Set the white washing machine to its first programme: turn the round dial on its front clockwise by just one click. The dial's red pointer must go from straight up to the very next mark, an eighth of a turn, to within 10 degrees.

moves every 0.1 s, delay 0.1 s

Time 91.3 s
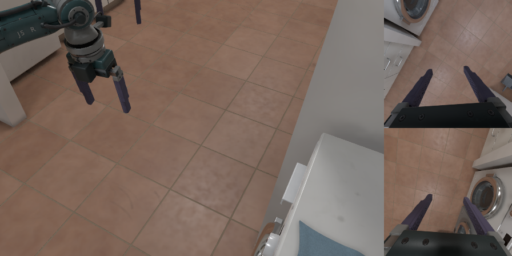C547 R454628385507599508594496468080e402566352 L454613447502599485402499481080e413567493

hold
R500501500 L500501500
R500504500e500504500 L500504500e500504500
R500508500e500508500 L500508500e500508500
R500511500e500512500 L500512500e500512500
R500515500e500515500 L500515500e500515500
R500519500e500519500 L500518500e500519500
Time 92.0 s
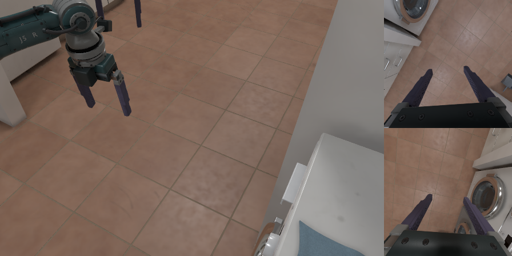C547 R454631385507599508594496468080e402569352 L454617447502599485402499481080e413570493

R500522500e500521500 L500522500e500521500
R500525500e500522501 L500525500e499522500
R500525500e500522501 L500526500e498522500
R500524500e500522501 L500524500e499522500
R500522500e500522500 L500521500e500522500
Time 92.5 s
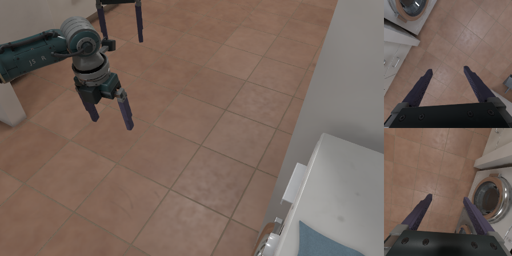C547 R454643385507599508594496467080e402580353 L454629447501599485402499481080e413581493

R500521500e500522500 L500520500e500522500
R500521500e500522500 L500521500e500522500
R500521500e500522500 L500522500e500522500
R500522500e500522500 L500522500e500522500
R500523500e500521500 L500523500e500521500
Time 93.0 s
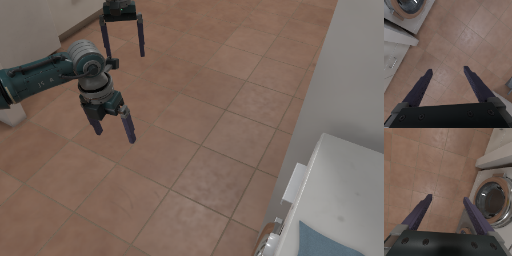C547 R454654385507599508594496467080e402591353 L453639447502599485402499481080e413593493

R500522500e500521500 L500522500e500521500
R500520500e500521500 L500520500e500521500
R500519500e500521500 L500519500e500521500
R500522500e500521500 L500522500e500521500
R500522500e500521500 L500522500e500521500
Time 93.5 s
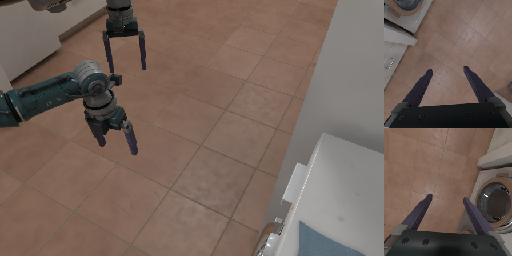C547 R454666385507599508594496468080e402602353 L453651447502599485402499481080e413604493

R500521500e500521500 L500521500e500521500
R500520500e500521500 L500520500e500521500
R500520500e500521500 L501520500e501521500
R500521500e500521500 L500521500e500521500
R500521500e500521500 L500521500e500521500
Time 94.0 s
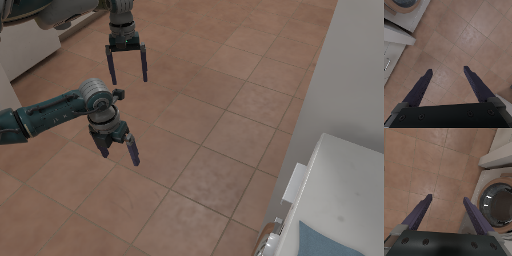C547 R454677385507599508594496468080e402614353 L454662447502599485402499481080e413615493

R500520500e500521500 L500520500e500521500
R500521500e500521500 L500521500e500521500
R500520500e500521500 L500520500e500521500
R500521500e500521500 L500521500e500521500
R500521500e500521500 L500521500e500521500
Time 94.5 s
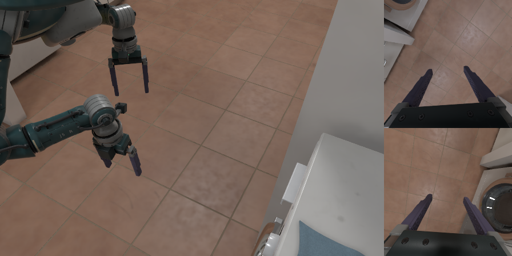C547 R454687385507599508594496467080e402625353 L454672447502599485402499481080e413626493

R500520500e500521500 L500520500e500521500
R500521500e500521500 L500521500e500521500
R500522500e500521500 L500522500e500521500
R500521500e500521500 L500521500e500521500
R500520500e500521500 L500520500e500521500
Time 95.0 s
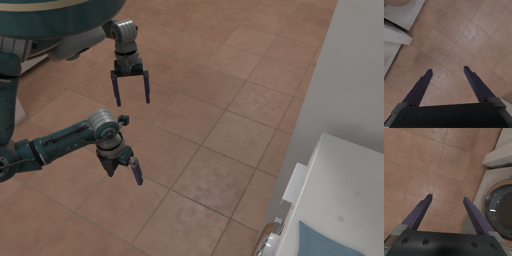C547 R454698385507599508594496467080e402636353 L454683447502599485402499481080e413637493

R500521500e500521500 L500521500e500521500
R500521500e500521500 L500520500e500521500
R500519500e500521499 L500519501e501521501
R500515500e501521498 L500515500e502521501
R500511500e500515499 L500511500e502515500
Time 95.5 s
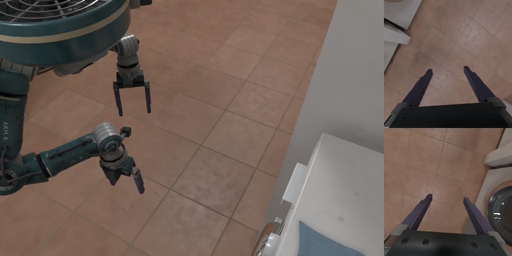C547 R454709385507599508594496467080e402647353 L453694447502599485402499481080e413648493

R500508500e500509500 L500508500e501509500
hold
hold
hold
R509495491503503498500
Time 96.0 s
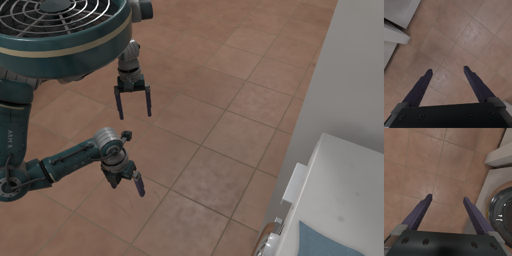C547 R454713385507599508594496467080e402651352 L454698447502599485402499481080e413652493

R520489482507506496500
R529483474510509493500
R534480472511511490500
R535479472510511488500
R533481475509511488500
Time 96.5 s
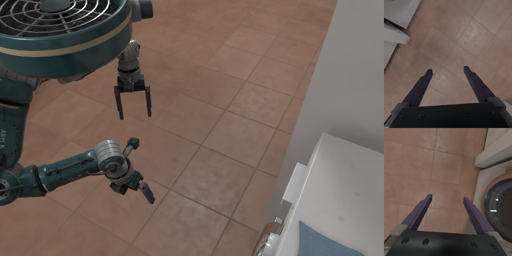C547 R465707376518597519589492456080e401648348 L454698447502599485402499481080e413652493

R532482479509511487500
R530483481508511486500
R527483482507510485500
R526484483507510485500
R525485484507511485500
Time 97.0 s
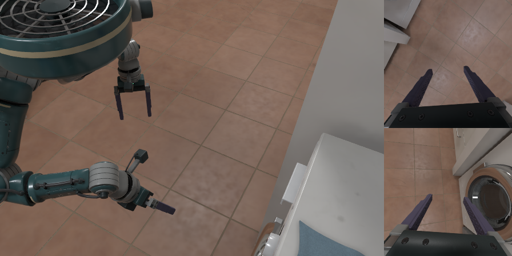C547 R481697364544585528576481438080e399647348 L454698447502599485402499481080e413652493

R525485485506511485500
R523485486505511485500
R523485485506511485500
R522485485506511485500e499506510
R522485486505511485500e501507511
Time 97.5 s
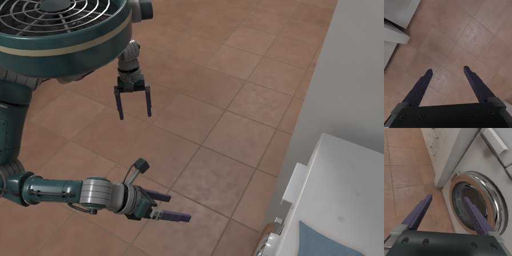C547 R493689357568569526558472423080e397650353 L454698447502599485402499481080e413652493

R522486486505512485500e503508513
R522487486505512485500
R522486485505512485500
R521486485505512486500
R521486485505512486500
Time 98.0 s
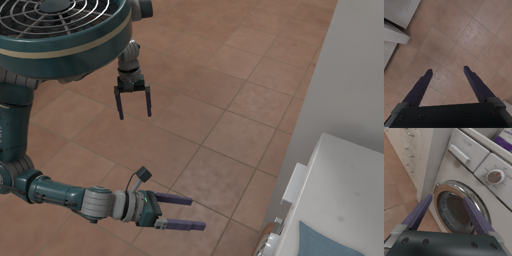C547 R505681349589543514530468410080e400654359 L454698447502599485402499481080e413652493

R521486485505513487500
R521486485506514487500
R521487485506514487500
R522488484506514488500
R522488483506514489500
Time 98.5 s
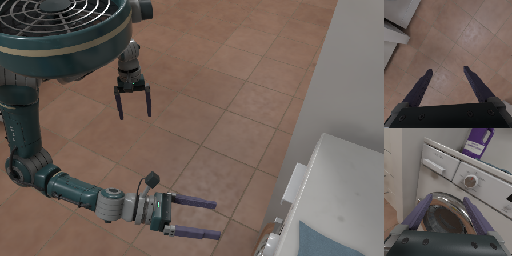C547 R515675341598522497503473404080e407658367 L454698447502599485402499481080e413652493

R523488483506515490500
R523489483506515491500
R523491483507516491500
R523493482508516492500
R522495482508516493500
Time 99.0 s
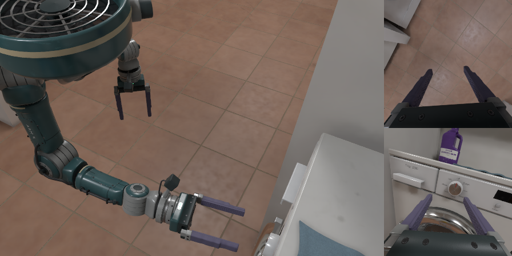C547 R528668332595504470471488405080e421660373 L454698447502599485402499481080e413652493

R521497484507515494500
R518499487504510497500
R516500490502504499500
R513501492
R509500494
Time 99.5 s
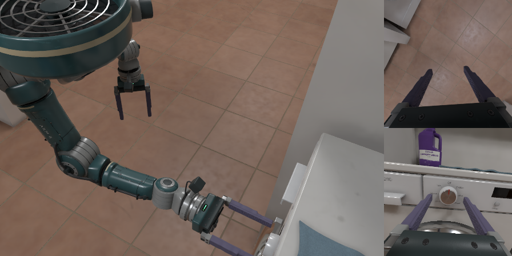C547 R539666324587500452452500413080e434656370 L454698447502599485402499481080e413652493

R505500497
hold
hold
hold
R500501500500500500460
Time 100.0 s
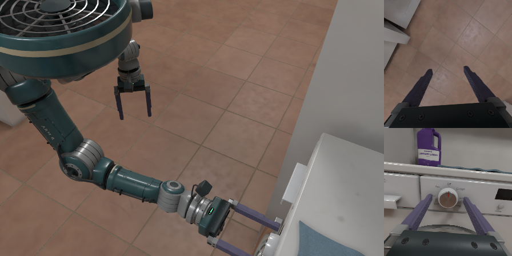C547 R541666322588500452452500412080e437654368 L454698447502599485402499481080e413652493

R500501500500500500460
R500500500500500500460
hold
R500500500500500500460
R500500500500500500460
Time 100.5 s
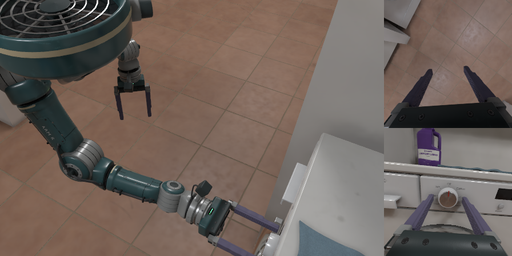C547 R541666322588500452452500412073e437654368 L454698447502599485402499481080e413652493

R500500500500500500460
R500500500500500500460
R500500500500500500490
R500500500500500500490
R500500500504500498490
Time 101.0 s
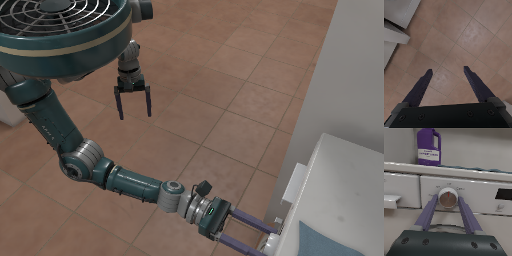C547 R541666322588500452452500412050e437654368 L454698447502599485402499481080e413652493

R500500500512500493500
R500500500520500489500
R499500500525500486500
R499500500527500486500
R499500500527500485500
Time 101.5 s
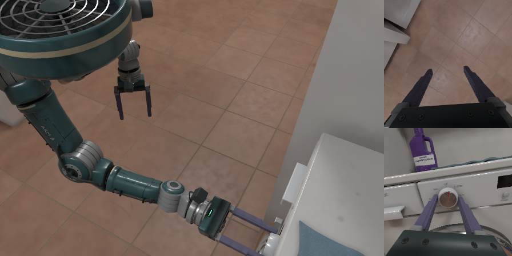C547 R542666323588500452453523415050e437654367 L454698447502599485402499481080e413652493

R499500500525500486500
R499500500522500488500
R499500500516499491500
hold
hold
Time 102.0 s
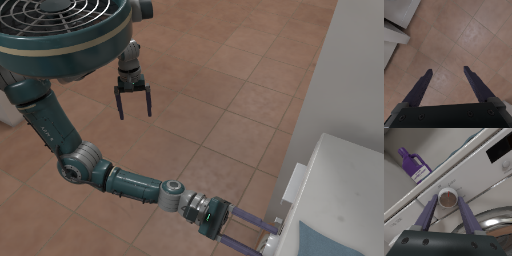C547 R542666323587500452464568436050e437654365 L454698447502599485402499481080e413652493

hold
hold
hold
R500500500500500500500
hold
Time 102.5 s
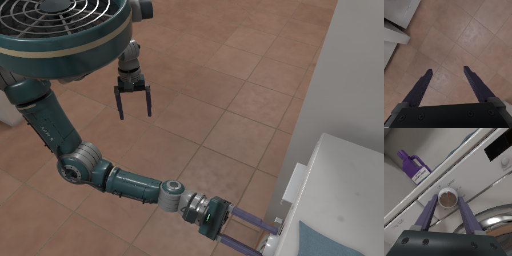C547 R542666323588500452466571438050e437654365 L454698447502599485402499481080e413652493

hold
hold
R500500500500500500530
hold
hold
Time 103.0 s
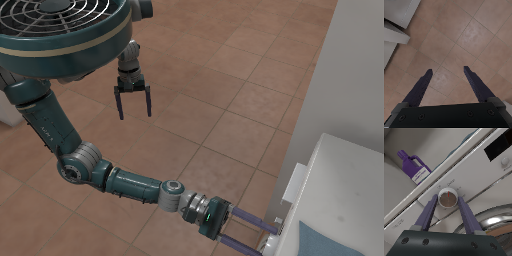C547 R542666323588500452466571438050e437654365 L454698447502599485402499481080e413652493

hold
hold
hold
hold
hold
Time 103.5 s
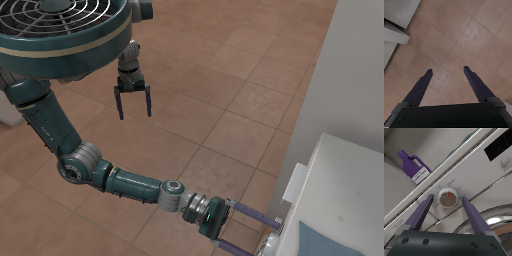C547 R542666323587500452466571438078e437654365 L454698447502599485402499481080e413652493

R497500501
R490501505
R481501510
R473500515
R469500517
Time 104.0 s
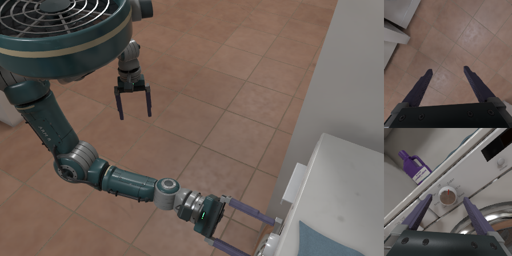C547 R538667325588500452466571438080e432656368 L454698447502599485402499481080e413652493

R469499516
R473498514
R479498511
R487499507
R494499504
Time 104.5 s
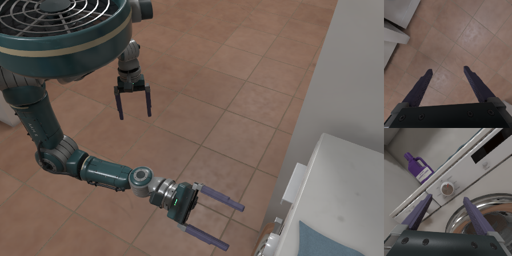C547 R523667332587500452466571438080e418661377 L453698447501599485402499481080e413652493

hold
hold
hold
hold
hold
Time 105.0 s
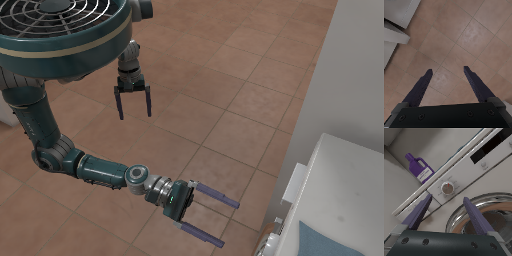C547 R522666333587500452466571438080e416661378 L454698447502599485402499481080e413652493

hold
hold
hold
hold
hold
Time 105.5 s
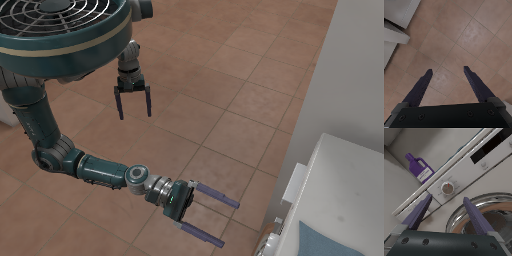C547 R522666333587500452466571438080e416661378 L454698447502599485402499481080e413652493

hold
hold
hold
hold
hold
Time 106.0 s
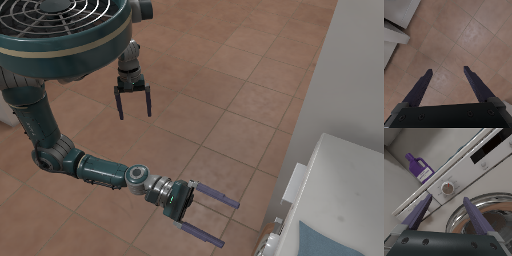C547 R522666333587500452466571438080e416661378 L454698447502599485402499481080e413652493

hold
hold
hold
hold
hold
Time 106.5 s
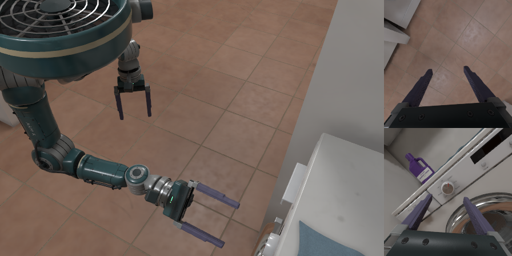C547 R522666333587500452466571438080e416661378 L454698447502599485402499481080e413652493

done
